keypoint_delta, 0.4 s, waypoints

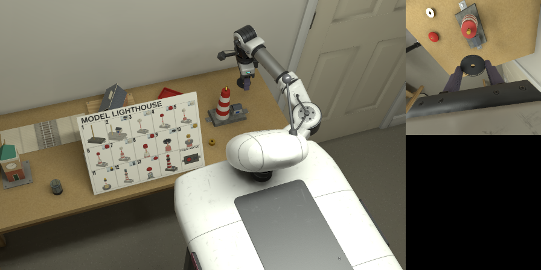R 257 1336 1281, 14 99 1, -16 1 99, 52. Base. Camera 1548, 6 79 61, 100 -7 0

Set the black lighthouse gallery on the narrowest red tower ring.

R479500499500500508502499492 B500500500
